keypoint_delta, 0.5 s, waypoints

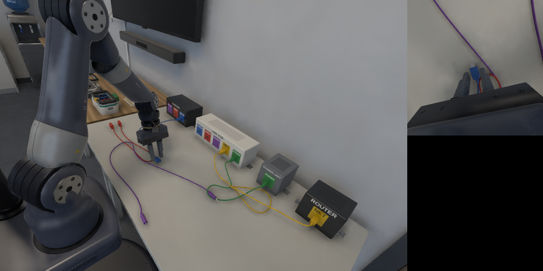R -139 523 616, 17 97 -18, -74 0 -67, 26. Base. Camera 550, 5 55 83, 100 -10 0

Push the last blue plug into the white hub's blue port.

R500508500 B500500500
